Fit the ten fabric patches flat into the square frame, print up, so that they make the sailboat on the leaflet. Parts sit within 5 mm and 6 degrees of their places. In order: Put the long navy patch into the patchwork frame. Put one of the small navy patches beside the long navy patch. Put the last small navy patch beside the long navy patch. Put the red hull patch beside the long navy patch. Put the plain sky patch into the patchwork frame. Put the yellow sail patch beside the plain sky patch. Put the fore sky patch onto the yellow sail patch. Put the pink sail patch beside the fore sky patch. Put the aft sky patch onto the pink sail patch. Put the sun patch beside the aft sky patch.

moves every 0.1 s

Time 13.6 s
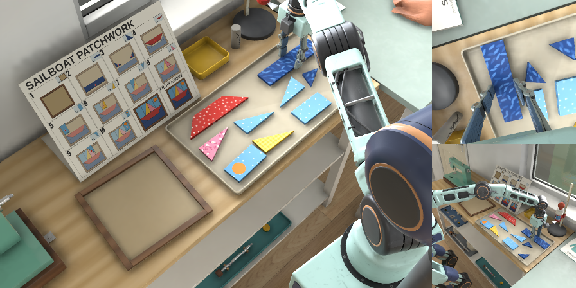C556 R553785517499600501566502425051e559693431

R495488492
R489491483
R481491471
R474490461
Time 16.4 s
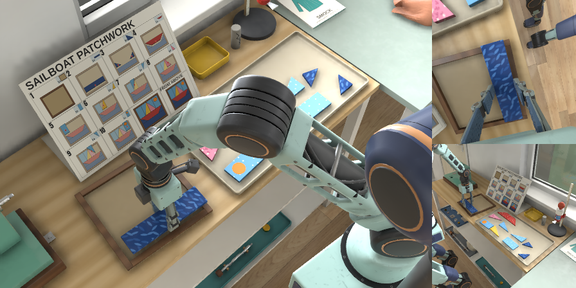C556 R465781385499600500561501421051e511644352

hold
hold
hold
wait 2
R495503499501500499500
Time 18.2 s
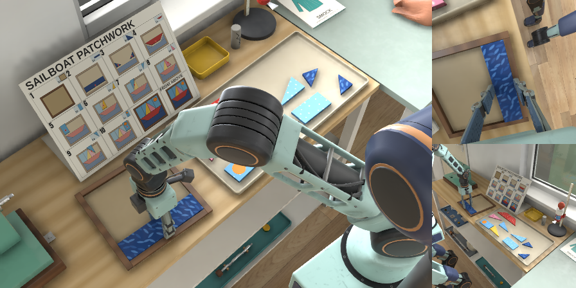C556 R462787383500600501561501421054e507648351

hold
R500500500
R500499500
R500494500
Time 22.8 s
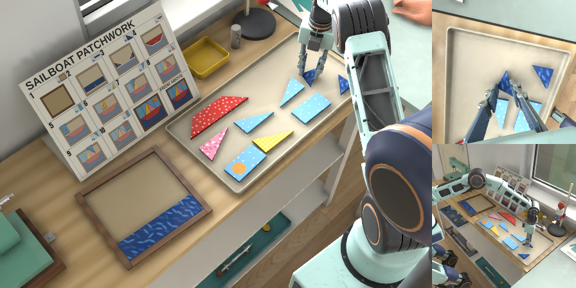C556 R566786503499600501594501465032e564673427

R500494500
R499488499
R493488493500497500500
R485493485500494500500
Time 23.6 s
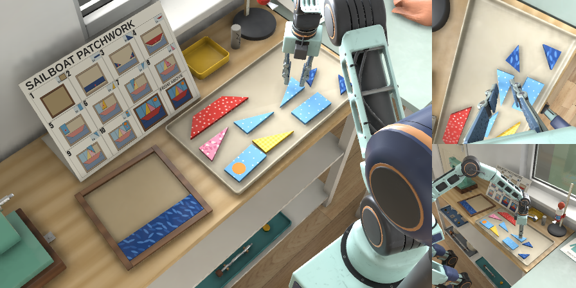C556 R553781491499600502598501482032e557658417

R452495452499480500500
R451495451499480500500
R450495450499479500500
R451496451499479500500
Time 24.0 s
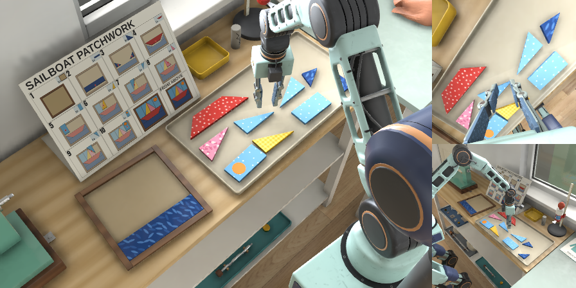C556 R529778467499600501599501517032e548647406

R452497452500480500500
R452498452500480500500
R451498451499480500500
R451499451499480500500
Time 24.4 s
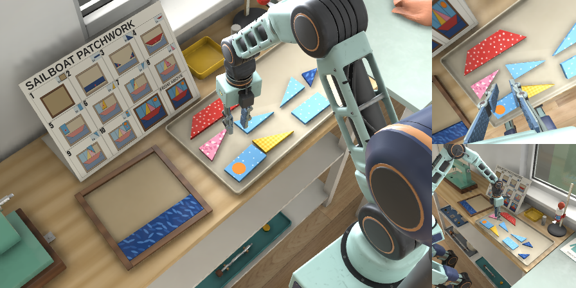C556 R508777446499600501589500546032e540642396

R452500452499480500500
R451501451500479500500
R450502451500479500500
R451502451500480500500
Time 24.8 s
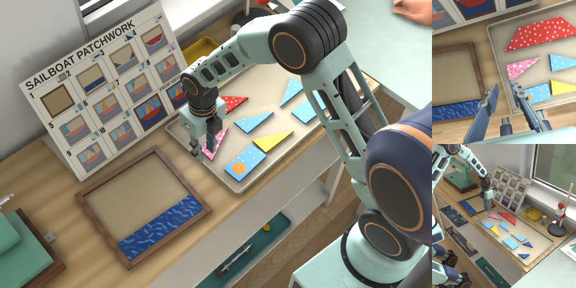C556 R489777428499600501573500568032e530641387

R451503451499480500500
R451504452499480500500
R452505452500480500500
R451505451500480501500
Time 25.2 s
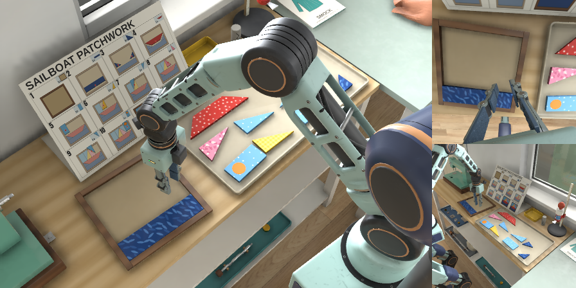C556 R467779407500600500550500587032e519645379

R451505450500479501500
R454505455500480500500
R459505459500484500500
R467504467500488501500
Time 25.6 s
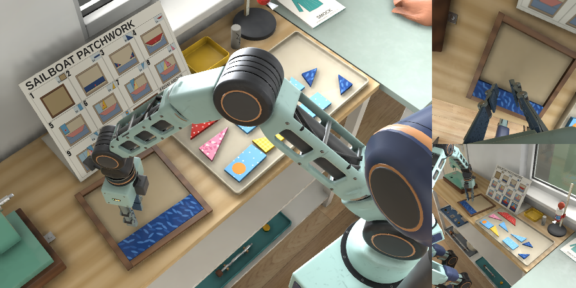C556 R447781387500600501522499598032e509653372

R477503477499492501500
R486502487
R493501493500499501500
R497500496
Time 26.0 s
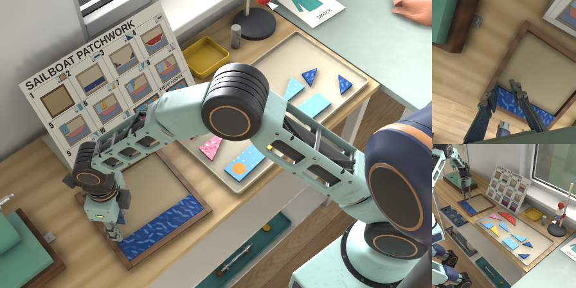C556 R437782378500600500512500599032e505656369

hold
R500500501
hold
hold
hold
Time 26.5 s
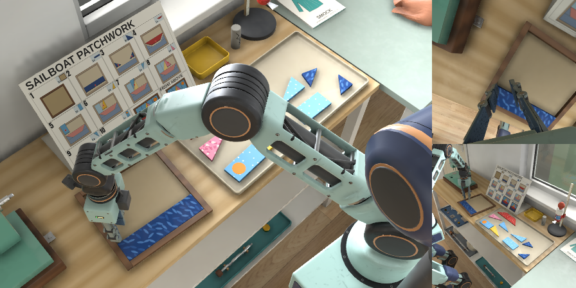C556 R437782377499600500512500599032e505656369

R507495507500503500517
R515490516500507500500
R525486526500511500500
R533486533500514500500
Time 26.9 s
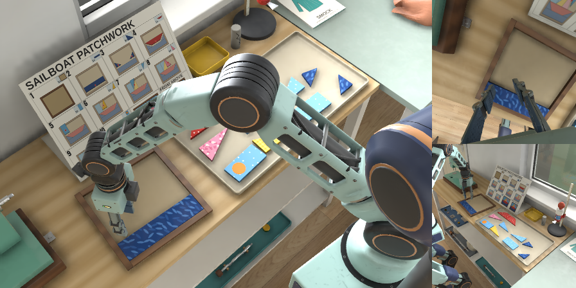C556 R443778384499600501521500598048e509651371

R540489541500517500500
R546492546499519500500
R548495548499520499500
R549495549500520499500
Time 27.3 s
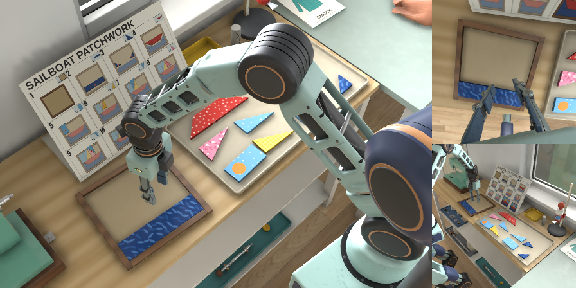C556 R463775403499600500547501588049e521643378

R548496547500520499500
R547497547500520500500
R548497549500520499500
R548497548500520499500
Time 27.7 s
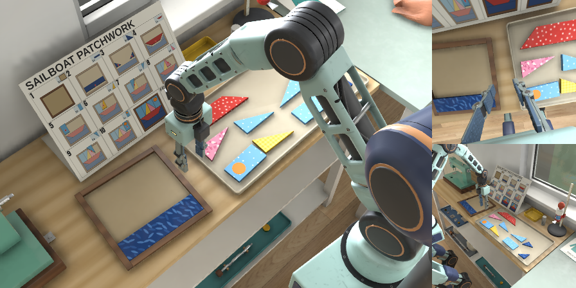C556 R484773423499600500571501570049e531639385

R548499548500520500500
R548500548500520500500
R547500548500519499500
R548501548500520499500
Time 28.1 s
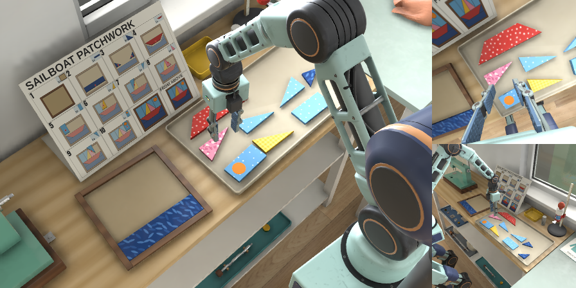C556 R505773444499600500589501546049e540640393

R548502548500520500500
R548502548501520500500
R547503548501520500500
R549504549500520500500
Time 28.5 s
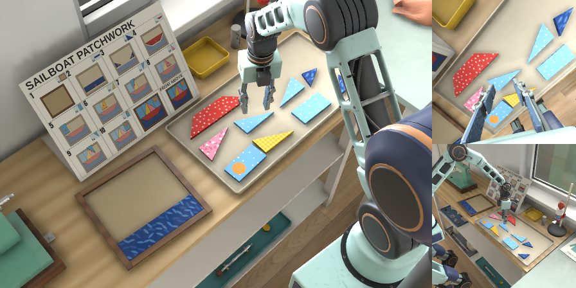C556 R523773462499600500598501520049e547645403

R548505549500520500500
R548505549501520499500
R547505547501520499500
R546505547501520500500
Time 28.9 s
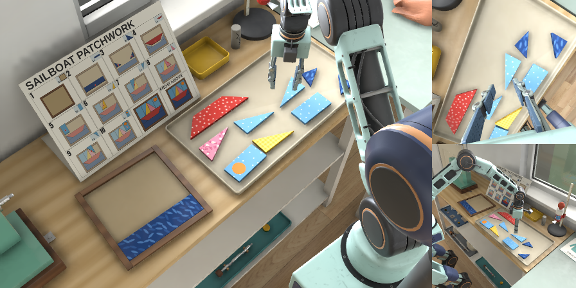C556 R547776486499600500599501487049e554655415

R541505542501516500500
R531505532501511500500
R522503522501507500500
R514502514501504500500
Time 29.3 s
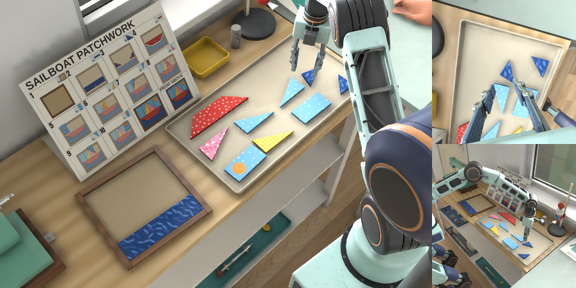C556 R561777499499600500595501469049e561666423

R507500507
R503500503
R500500501
hold
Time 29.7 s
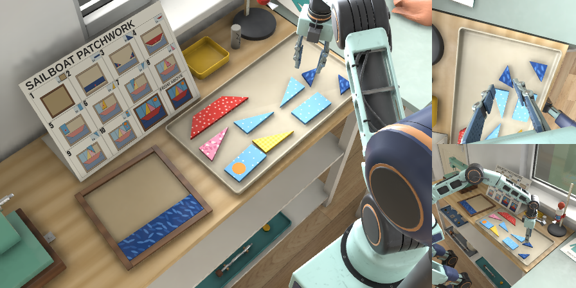C556 R564777502499600501594501467049e562667424

hold
hold
hold
R503508503500501500500
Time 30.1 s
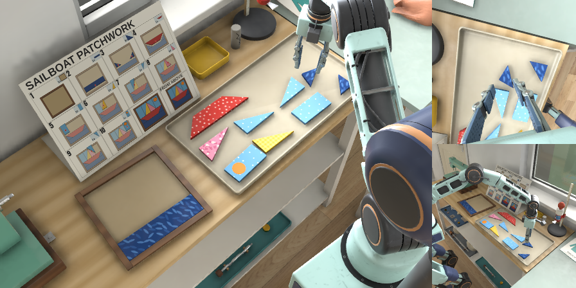C556 R564778502499600501594501467049e562667424

R506515505
R505518503500501500500
R501516501
R500512500
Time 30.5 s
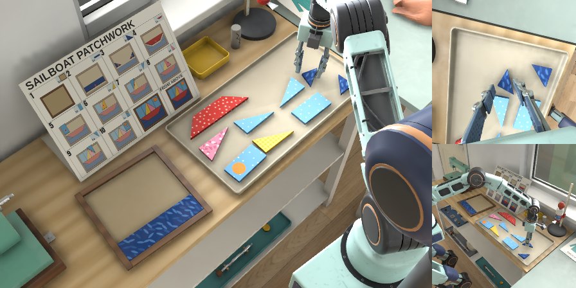C556 R565785503499600501594501466049e563672426

R500509500500500500483
R500504500
R500501500
hold
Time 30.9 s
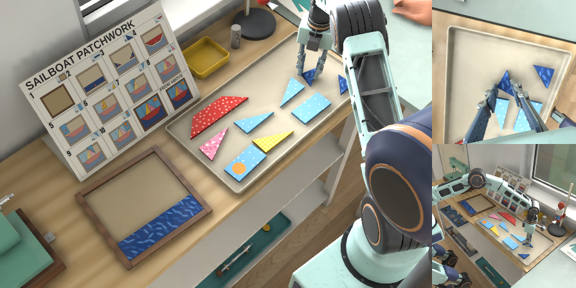C556 R565786503499600501594501466031e563673427

R500500500
R500494500
R499488499
R493488493500497500500
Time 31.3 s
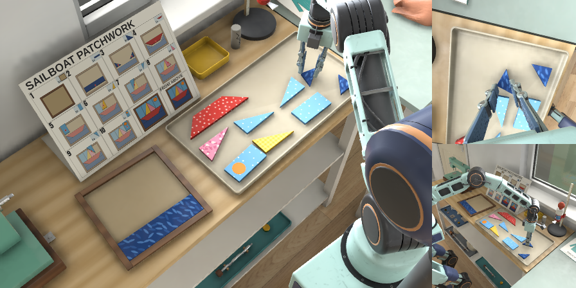C556 R565783503499600501594501466032e563671426

R485493485500494500500
R475494475500490500500
R466493466500486500500
R458493459500483500500
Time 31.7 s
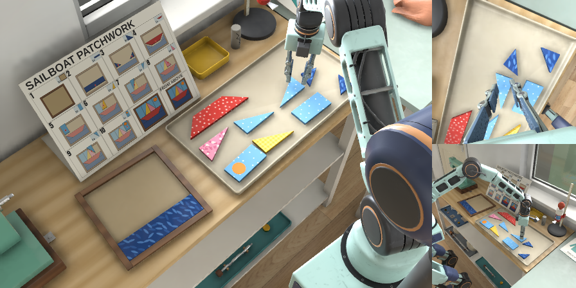C556 R553781491499600502598501483032e558661420

R453494454499481499500
R452494451499480499500
R452495451499479500500
R451496451499479500500
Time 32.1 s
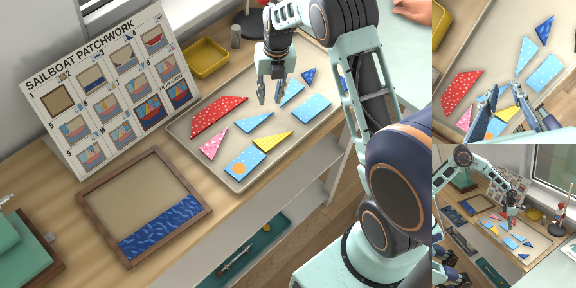C556 R534779473499600501600501510032e549650409

R452496452500480500500
R451497451500480500500
R451497450499480500500
R452499451499480500500
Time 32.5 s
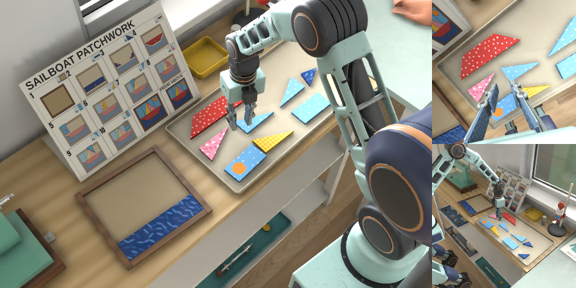C556 R510777449499600501590500543032e541643398

R451499451499479500500
R452500453499480500500
R452501452499480500500
R451502451500480500500
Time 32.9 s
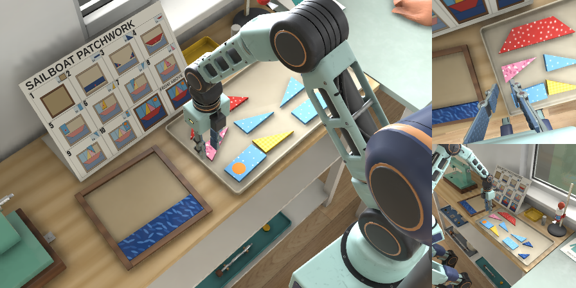C556 R489777428500600501573500568032e532641389

R451502451500480500500
R451503451500480500500
R453504452500480500500
R452504452499480501500
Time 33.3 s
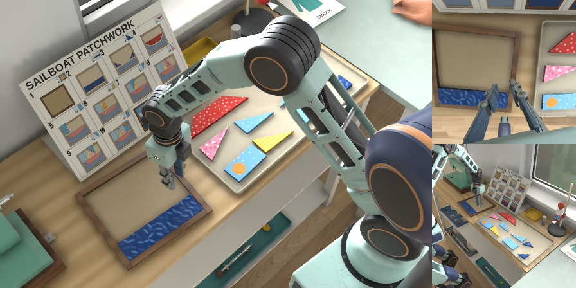C556 R470778410500600501553499585032e522644381

R450505451499479501500
R451505451500479500500
R454506453500481500500
R459505459500484501500
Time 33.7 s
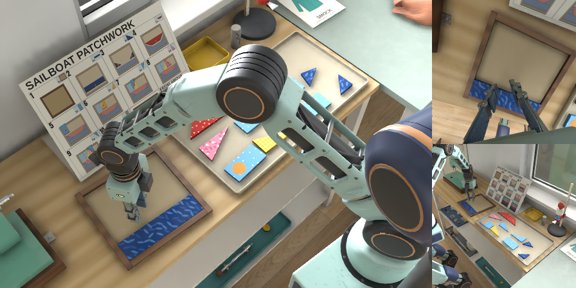C556 R447781387500600500522500598032e511651373

R467504468500488501500
R477502478500493501500
R486502486500497501500
R492501492
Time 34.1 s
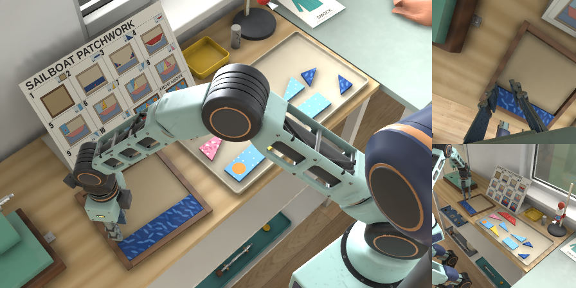C556 R437782378500600501512499599032e505656368

hold
R500500500
hold
hold
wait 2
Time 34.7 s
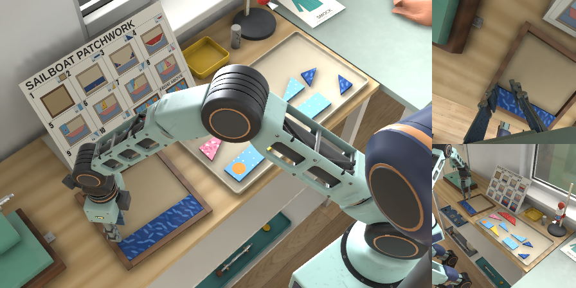C556 R437782377499600501513499599032e505656368

R507495507500502500517
R515490515500506500500
R525486526499511500500
R533487533499514500500
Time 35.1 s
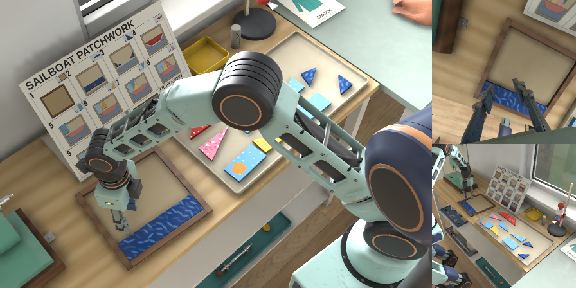C556 R445778385499600500524500597049e509651370

R541489542500517500500
R546492546500519500500
R548494549500520499500
R547495548500520499500
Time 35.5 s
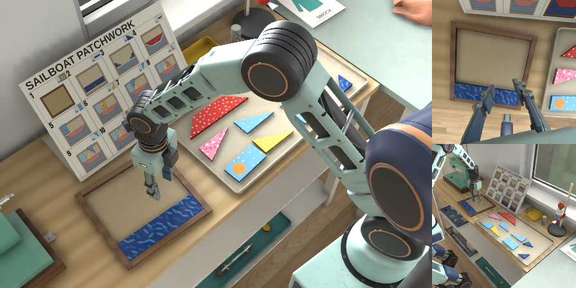C556 R463775403499600501547500588049e520643377

R547496548500520499500
R548497549500520500500
R547498548500520500500
R548498549500520499500
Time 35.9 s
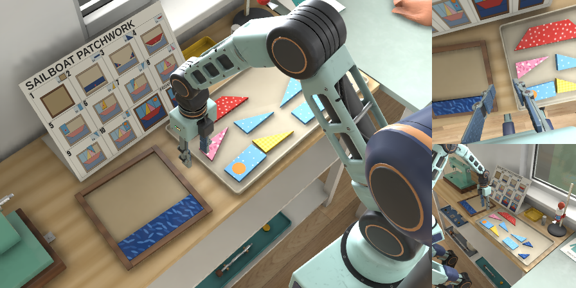C556 R483773424499600501571501570049e531640385

R547498548500520499500
R548499549500520500500
R548500548500520500500
R549501549500520499500
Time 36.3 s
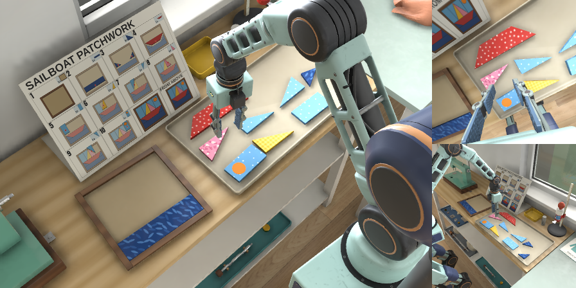C556 R507773447499600500591501542049e539640393

R547502549500520499500
R547503547500520500500
R548503549501520500500
R547503548500520500500
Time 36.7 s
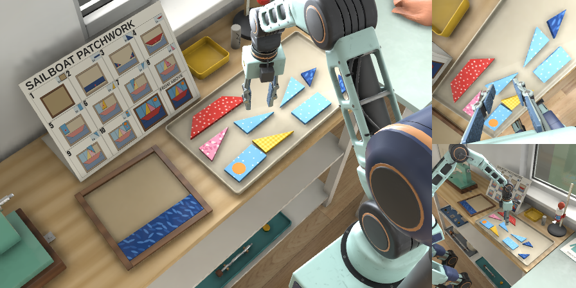C556 R528774468499600500599501513049e547645404

R546504548500520500500
R547505548501520500500
R548506549501520500500
R546506547501519500500
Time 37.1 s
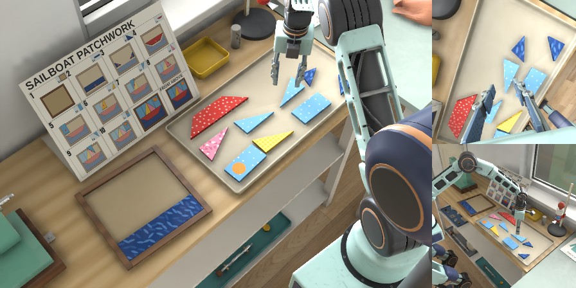C556 R549776489499600500598501483049e554655415

R540505540501516500500
R532504532501512500500
R521503522501507499500
R514502515501503499500
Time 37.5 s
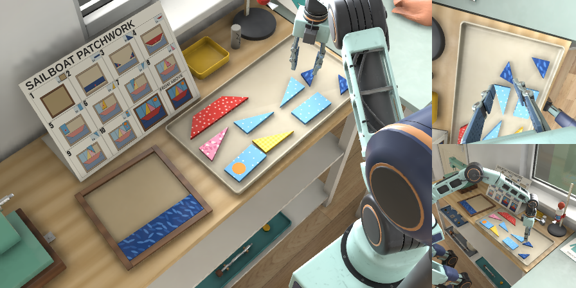C556 R562778501499600500595501468049e561666423

R507501508501501500500
R504500503
R501500501
hold
hold
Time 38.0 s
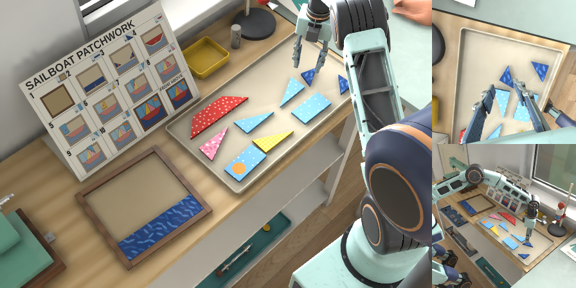C556 R563778503499600501594501467049e562668424

hold
hold
R503508502
R506515504500501500500
R505519503
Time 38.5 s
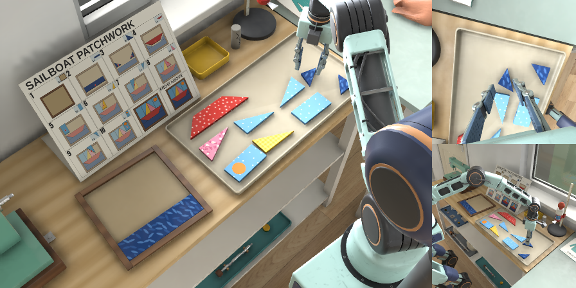C556 R565781504499600501594501466049e563670426

R501516501
R500512500
R500508500500500500483
hold
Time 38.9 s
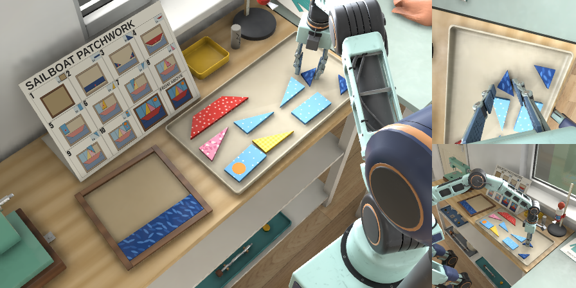C556 R565787504499600500594501466042e563674427

hold
R500500500
hold
hold
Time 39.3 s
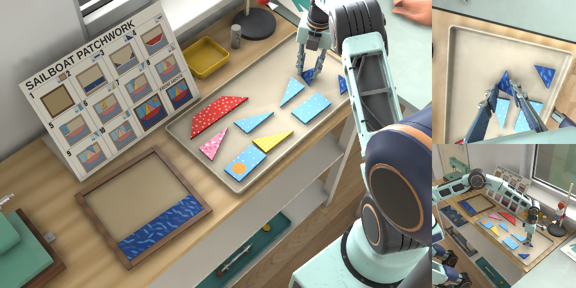C556 R565786504499600501594501466032e563674427

R500500500
R500494500
R499488499
R493488493500497500500
R485493485500494500500
